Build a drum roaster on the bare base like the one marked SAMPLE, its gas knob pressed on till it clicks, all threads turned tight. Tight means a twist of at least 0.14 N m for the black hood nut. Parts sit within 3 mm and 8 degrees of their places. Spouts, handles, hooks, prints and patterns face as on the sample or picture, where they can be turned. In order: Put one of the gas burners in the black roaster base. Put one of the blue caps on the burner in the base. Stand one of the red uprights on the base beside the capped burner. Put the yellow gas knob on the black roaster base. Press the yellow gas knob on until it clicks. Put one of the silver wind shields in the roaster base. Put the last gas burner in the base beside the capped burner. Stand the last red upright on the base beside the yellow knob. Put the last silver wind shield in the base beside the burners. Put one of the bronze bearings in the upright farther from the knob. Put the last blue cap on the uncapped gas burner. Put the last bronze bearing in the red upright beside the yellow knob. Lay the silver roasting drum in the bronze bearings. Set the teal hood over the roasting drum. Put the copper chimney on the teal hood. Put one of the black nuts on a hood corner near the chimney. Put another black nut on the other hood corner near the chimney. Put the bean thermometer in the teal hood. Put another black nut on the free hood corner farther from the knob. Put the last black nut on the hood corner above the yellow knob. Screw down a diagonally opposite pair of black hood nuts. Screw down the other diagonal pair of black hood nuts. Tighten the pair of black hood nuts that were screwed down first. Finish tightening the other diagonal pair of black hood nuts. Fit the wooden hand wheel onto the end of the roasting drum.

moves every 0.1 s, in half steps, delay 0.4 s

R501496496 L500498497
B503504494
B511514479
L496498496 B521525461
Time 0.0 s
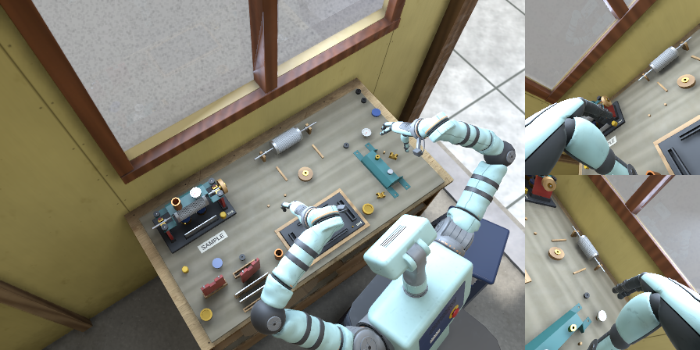C564 R601837445500600500428500569081t513490603i518589604m503590605e682832428 L519830375500600500572500431081t513510603i518411604m503410605e497808299

B528533449
B530536445
B528533449
B521524462
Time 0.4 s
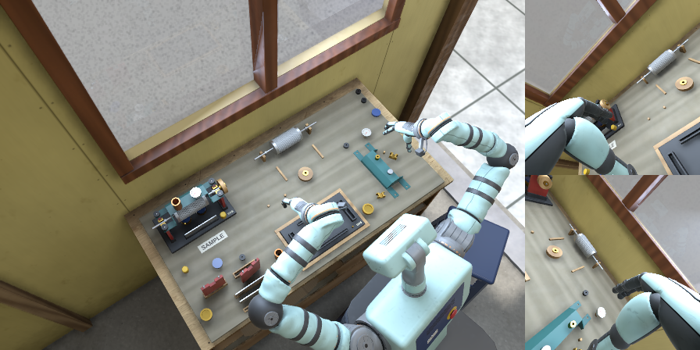C564 R604837445500600500431500572081t513490603i518589604m503590605e682831426 L519830379499600500569500428081t513510603i518411604m503410605e493808302

B510512480
hold
hold
hold
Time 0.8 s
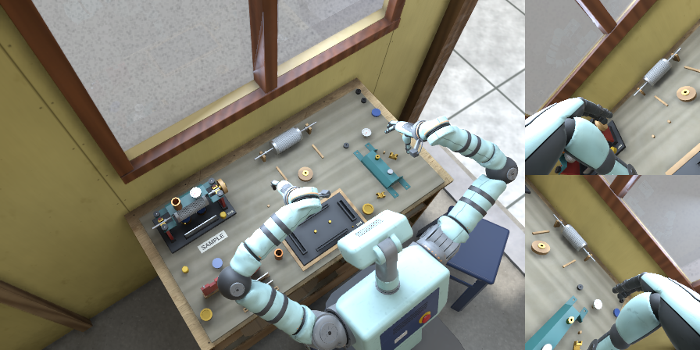C564 R604837445501600500443501582081t513490603i518589604m503590605e681831413 L510831393501600500557499418081t513510603i518411604m503410605e476809321

hold
hold
hold
hold
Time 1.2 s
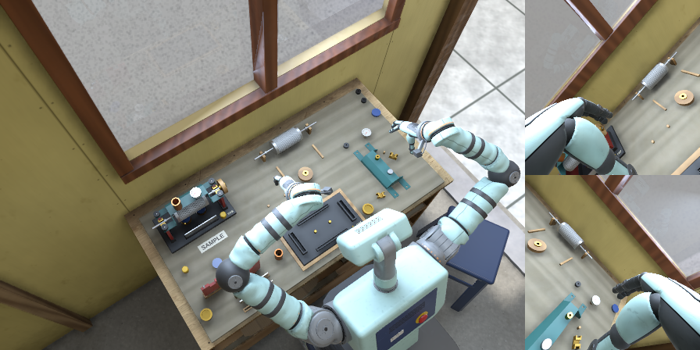C564 R607837445500600500444500583081t513490603i518589604m503590605e681832411 L512830395500600500555500417081t513510603i518411604m503410605e473808326

hold
hold
hold
hold
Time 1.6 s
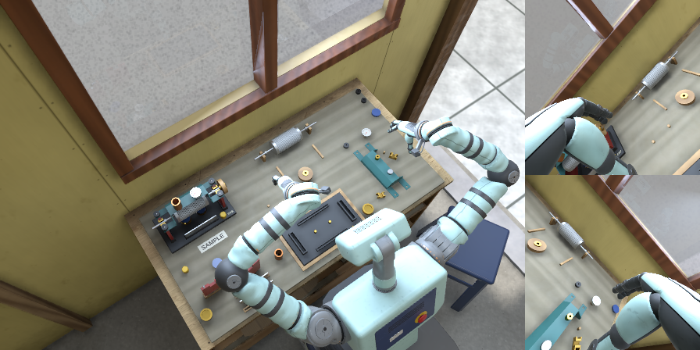C564 R606837445500600500444500583081t513490603i518589604m503590605e681832411 L511830395500600500556500417081t513510603i518411604m503410605e473808326

Li501500500
Lm501500500
Li502500500m502500500
hold
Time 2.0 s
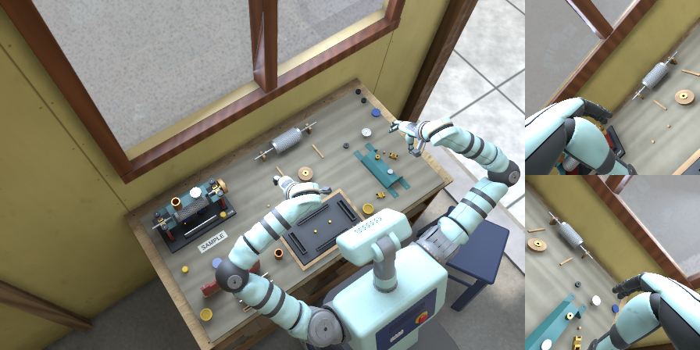C564 R607837445500600500444500583081t513490603i518589604m503590605e681832411 L511830395500600500556500417081t513510603i518411604m503410605e473808326

hold
hold
hold
hold
hold
Ri501500500
Rm501500500
Ri502500500m502500500
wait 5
R499498497 L499498497
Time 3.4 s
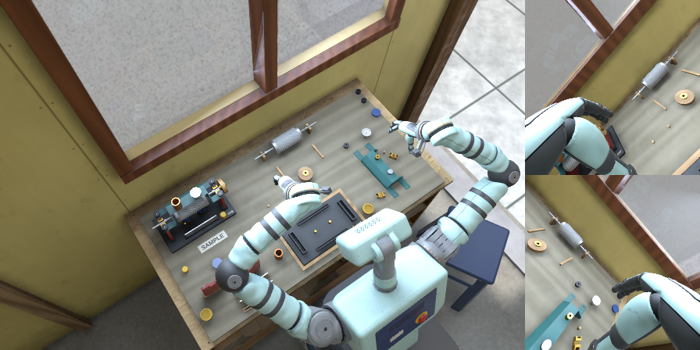C564 R607837445500600500444500583081t513490603i520589604m505590605e681832411 L511830395500600500556500417081t513510603i520411604m505410605e473808326

Re502492497 L499500497e498500503
R500498496e506486494 Le497496501
Re510478492 Le498492499
R502500497e512474488 L500500496e497490498
Re513468487 L499500497e497488498
Re513462486 Le498486496
R499500497e513456482 Le498484496
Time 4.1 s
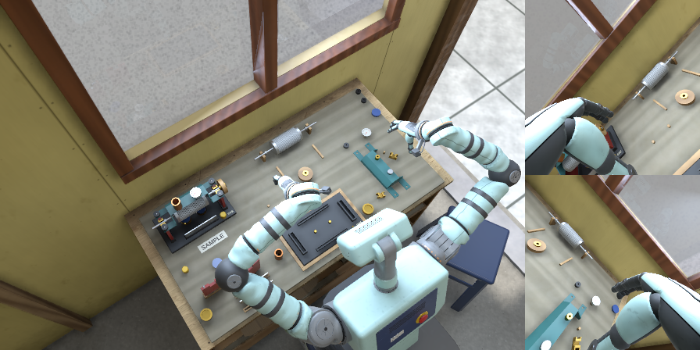C564 R606837445500600500444500583081t513490603i520589604m505590605e682830410 L511830395500600500556500417081t513510603i520411604m505410605e473807326

Re513452482 Le500484496
Re511448481 Le500484496
Re511444481 Le500482496
Re510436478 Le500484496
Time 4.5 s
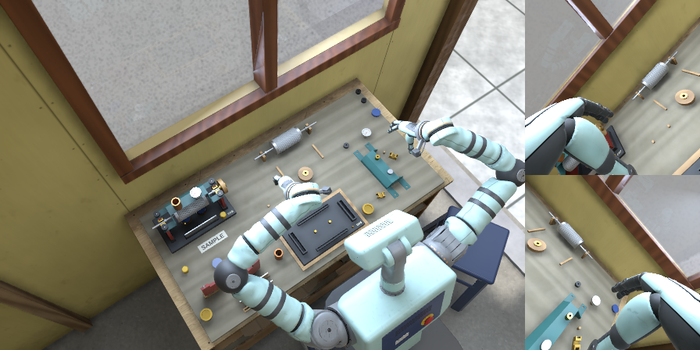C564 R606837445500600500444500583081t513490603i520589604m505590605e685824408 L511830395500600500556500417081t513510603i520411604m505410605e472804324

R500496496e506422474 L499498497e503484495
Re500406468 Le502486497
R502496497e493396464 L499496497e502488497
R502494497e489406468 Le502490497
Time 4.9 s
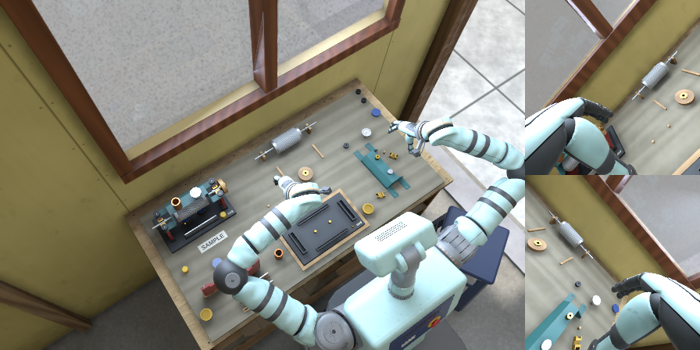C564 R606838445500600500444500583081t513490603i520589604m505590605e688814404 L511830395500600500556500417081t513510603i520411604m505410605e472799323

Re488436481 Le501492498
R502494497e492460490 L499496497
Re494476494
hold
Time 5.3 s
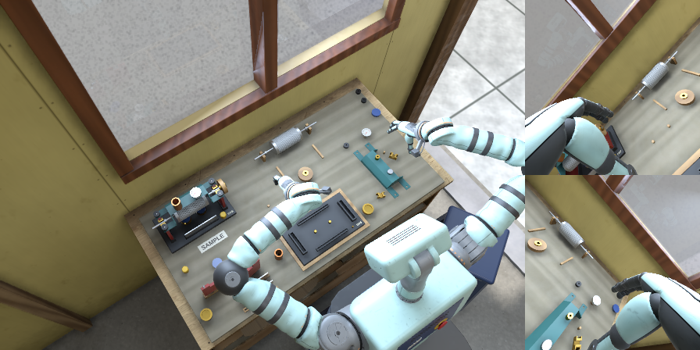C564 R606838445501600500444501583081t513490603i520589604m505590605e688794397 L511830395500600500556500417081t513510603i520411604m505410605e473795321

hold
hold
R500494496 L500494496
hold
